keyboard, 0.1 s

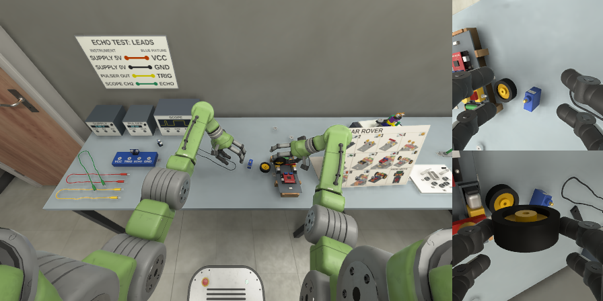R 242 646 471, -52 81 27, -85 -52 -7, 51, tips 19 -34 146, 18 33 147, -18 45 147, -18 -45 147. L 36 640 456, 49 85 -19, -82 52 23, 58, tips 18 36 146, 18 -37 146, -18 -37 147, -18 37 147. Base. Head 0 52. Camera 1598, 0 79 62, 100 0 0

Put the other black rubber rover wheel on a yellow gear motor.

R> d9 w3 k4 e8 l1 x14 L> x1
